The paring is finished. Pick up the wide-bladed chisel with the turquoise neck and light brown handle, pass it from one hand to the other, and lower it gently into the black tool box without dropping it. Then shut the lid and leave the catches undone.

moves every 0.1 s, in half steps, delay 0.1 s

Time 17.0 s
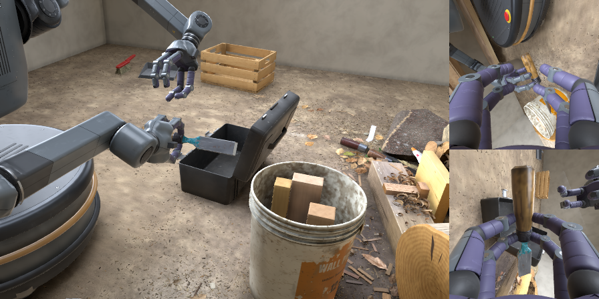C528 R468626500520533592510406532025t522478675i522522675m478519675r478480675e394588350 L462603533469557423547579540046t522537675i522472674m478472674r478528674e390513599

R458432496535490491500 L483508475474482519500t500501501
R462436495531490492500 L483508475476482521500
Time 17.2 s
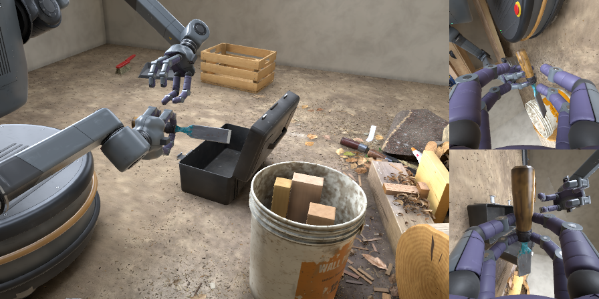C528 R463618499518520596506402519025t522478675i522522675m478519675r478480675e388593348 L460604530471546416538586534058t522539675i522463676m478463676r478537676e390515600

R472452495525492494500t500532485i500454473 L483508473476482521500
R481468497517494496500 L481508474476482519500
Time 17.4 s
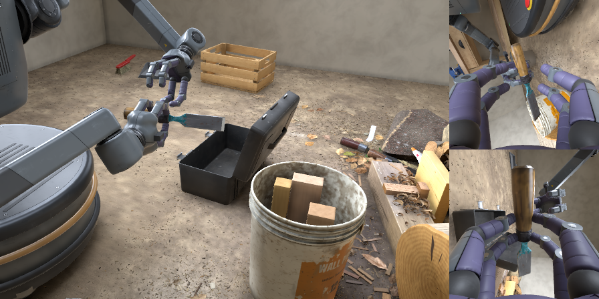C528 R458611499515509598503400508025t522478675i522522675m478519675r478480675e381600349 L458604527473536411529591528060t522540676i522461676m478461676r478539676e390517601

R490484501510496498500 L481508476476482519500
R498492500 L483508475476482519500
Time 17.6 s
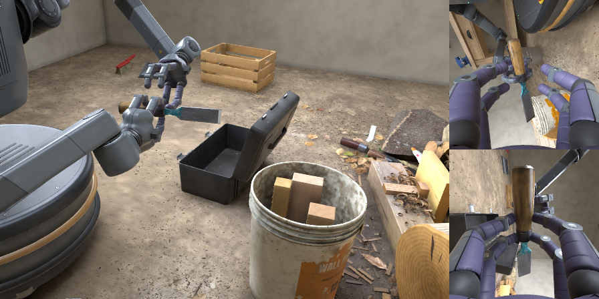C528 R456607498514502599501400502025t522478675i522522675m478519675r478480675e377604350 L456605524477526406520596521060t522540676i522461676m478461676r478539676e390519601

L483508473476482519500
L483506475478484518500
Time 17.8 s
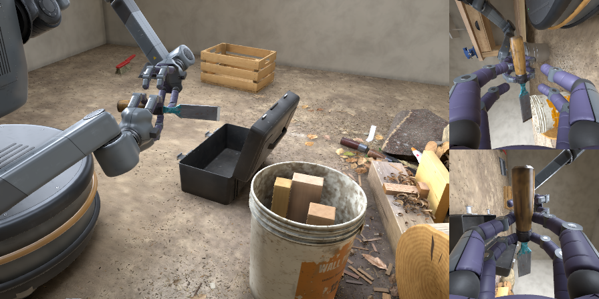C528 R456606498513500599500400500025t522478675i522522675m478519675r478480675e376605351 L455605521482515403512598513060t522540676i522461676m478461676r478539676e391520602

L487504483483488515500
L491502488490492509500
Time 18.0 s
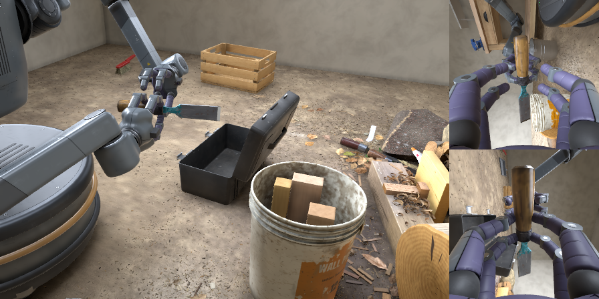C528 R456606498513500599500400500025t522478675i522522675m478519675r478480675e376605351 L453606518488506401505600505060t522540676i522461676m478461676r478539676e391522602

L494502493495496503500
hold
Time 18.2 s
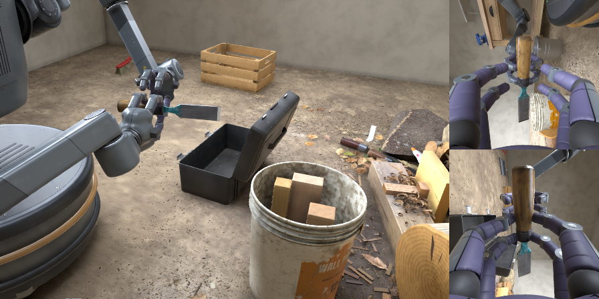C528 R456606498513500599500400500025t522478675i522522675m478519675r478480675e376605351 L452606517491501400501600501060t522540676i522461676m478461676r478539676e391523603

L500500500
hold
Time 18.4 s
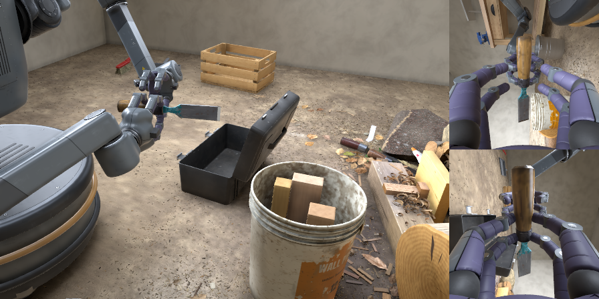C528 R456606498513500599500400500025t522478675i522522675m478519675r478480675e376605351 L452606517492500400500600500060t522540676i522461676m478461676r478539676e392523603

hold
L499500490500500502500
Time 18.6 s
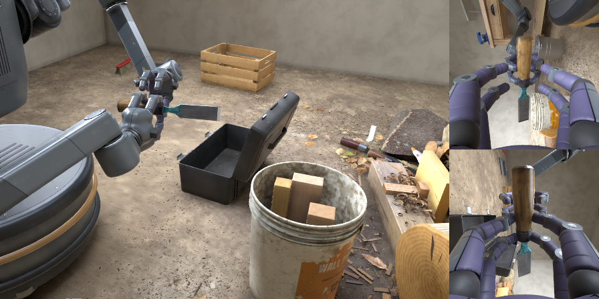C528 R456606498513500599500400500025t522478675i522522675m478519675r478480675e376605351 L452606517492500400500600500060t522540676i522461676m478461676r478539676e392523603

L497500480
L495500466500500502500
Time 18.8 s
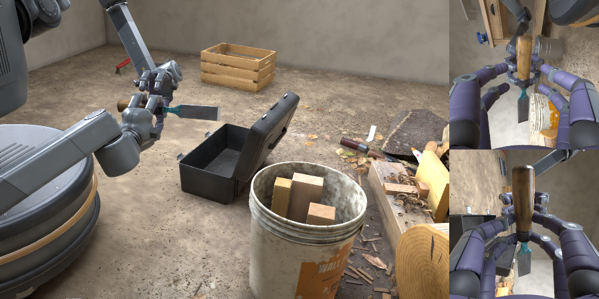C528 R456606498513500599500400500025t522478675i522522675m478519675r478480675e376605351 L452606515492500400499600500060t522540676i522461676m478461676r478539676e392523603

L497500455
L497500457500498502500
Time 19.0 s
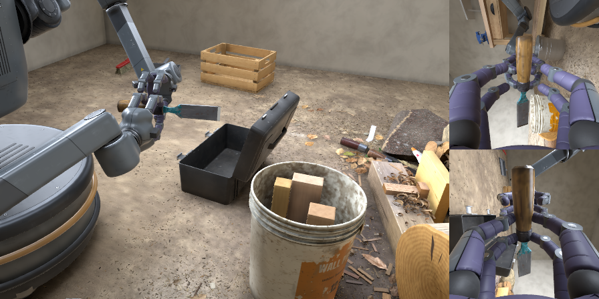C528 R456606498513500599500400500025t522478675i522522675m478519675r478480675e376605351 L451606511492500400499600500060t522540676i522461676m478461676r478539676e392524603

L497498464t500496500i500504500m500504500r500496500
L497498472t500495500i500505500m500505500r500495500
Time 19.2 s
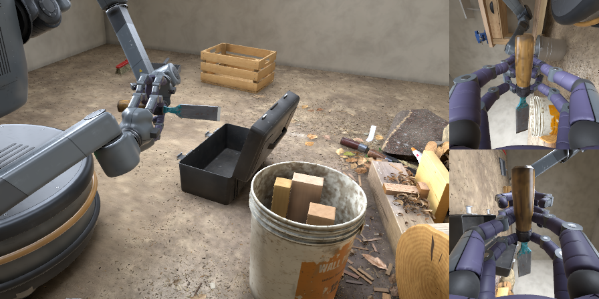C528 R456606498513500599500400500025t522478675i522522675m478519675r478480675e376605351 L451606507492500400498600500060t522540676i522461676m478461676r478539676e393525603

L499500480t500495500
L499500490t500495500i500505500m500505500r500495500
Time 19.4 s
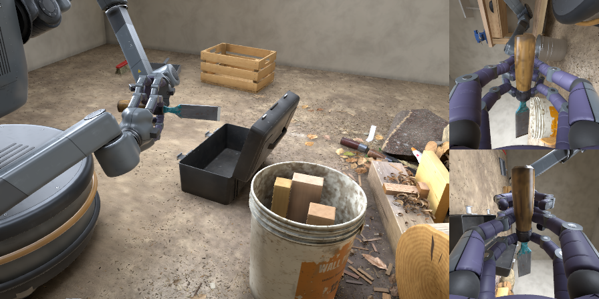C528 R456606498513500599500400500025t522478675i522522675m478519675r478480675e376605351 L451606504492500400498600500053t522536676i522464676m478464676r478536676e393525603

Lt500496499i500506499m500506499r500494499
Lt500487497i500518496m500518496r500482496
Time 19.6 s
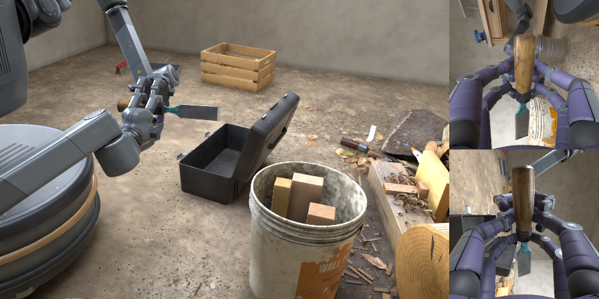C528 R456606498513500599500400500025t522478675i522522675m478519675r478480675e376605351 L451606503492500400498600500047t522533676i522467676m478467676r478533676e393526603

Lt500496499i500505499m500505499r500495499
Lt500487496i500517495m500517495r500483495
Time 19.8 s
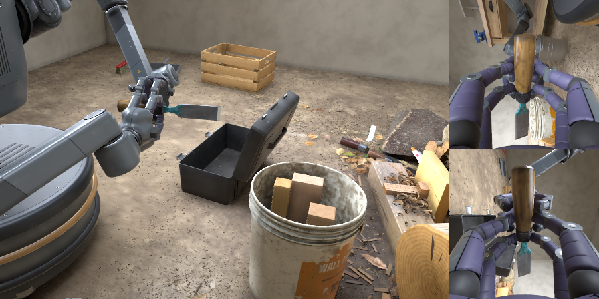C528 R456606498513500599500400500025t522477675i522522675m478519675r478480675e376605351 L451606503492500400498600500033t522526674i522475674m478475674r478525674e393525603

Lt500478492i500531487m500531487r500470487
Lt500470487i500542479m500542479r500459479
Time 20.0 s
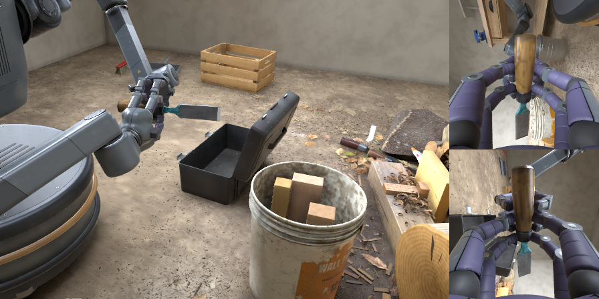C528 R456606498513500599500400500025t522477675i522522675m478519675r478480675e376605351 L451606503492500400498600501030t522525674i522475674m478476674r478524674e393525603

L500500500i500541479
Lm500540479
hold
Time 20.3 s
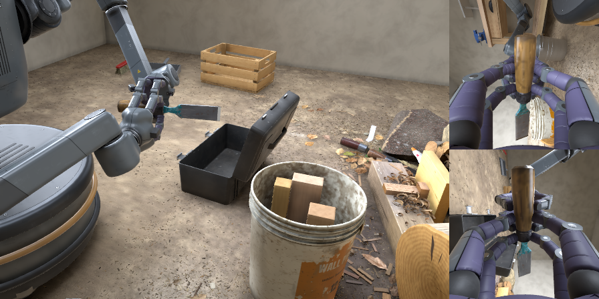C528 R456606498513501599500400501025t522478675i522522675m478519675r478480675e377605351 L451606503492501400498600501028t522524674i522476674m478477674r478522673e393525603

hold
Rt500517494i500475489m500475489r500524490
Rt500500499i500499500m500499500r500501500
Rt500499500i500501500m500501500r500499500
R498500500t500498500i500503500m500503500r500498500
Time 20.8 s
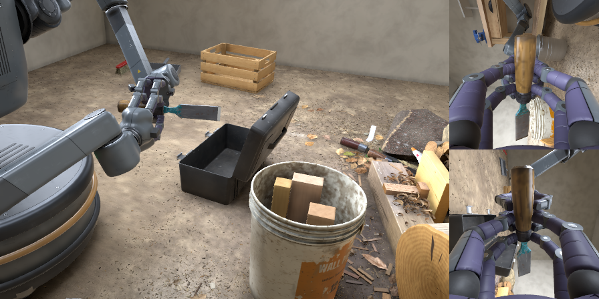C528 R456606498513501599500400501028t522475676i522522676m478520676r478477676e377605351 L451606503492501400498600501028t522524674i522476674m478477674r478522673e393525603

Rt500498500i500504500m500504500r500498500
Rt500493500i500508500m500511500r500492500
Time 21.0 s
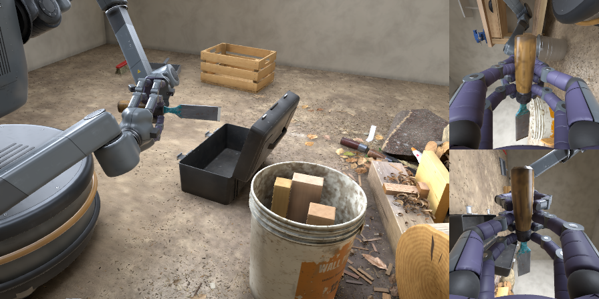C528 R456606498513500599500400500031t522474676i522524676m478522676r478476676e376605351 L451606503493501400498600501028t522524674i522477674m478477673r478523673e393525603

Rt500488500i500510500m500513500r500487500
Rt500491500i500508500r500489500
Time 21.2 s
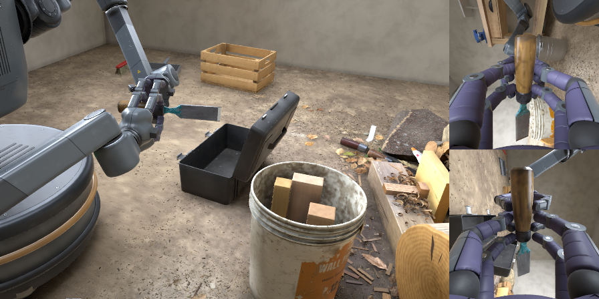C528 R456606499513500599500400500040t522469676i522529676m478527676r478472676e376605351 L451606503493501400498600501028t522524674i522477674m478477673r478523673e393525603

Rt500497500i500505500r500495500
Rt500501500
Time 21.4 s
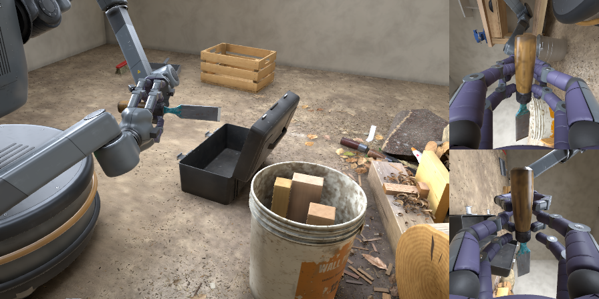C528 R456606499513500599500400500052t522463676i522534676m478534676r478464676e376605351 L451606503493500400498600501028t522524674i522477674m478477673r478523673e393526603

R500500492m500501500 L500498508
R497500482 L502498522
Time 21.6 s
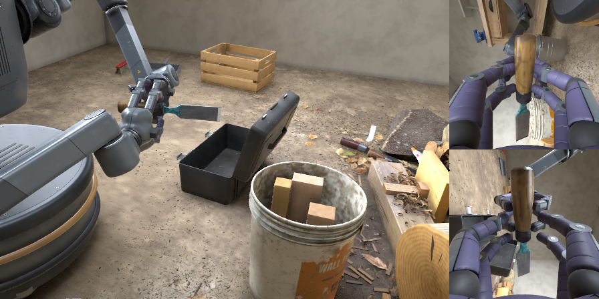C528 R456606498513500599500400500052t522464676i522535676m478535676r478464676e376605351 L451606503492500400498600501028t522524674i522477674m478477673r478523673e393526603

R495500464e476490479 L510500545501504496500
R492500444e463488470 L521504567506508490500
